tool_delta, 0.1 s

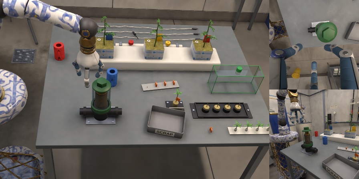R -102 1027 1048, 0 100 0, 86 0 -51, 68, tips 0 -45 147, 35 20 147, -35 20 147. Base. Camera 1326, 6 72 69, 100 -9 0

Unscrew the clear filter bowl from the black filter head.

R512505501500500546485t500504500i494496498m506496498
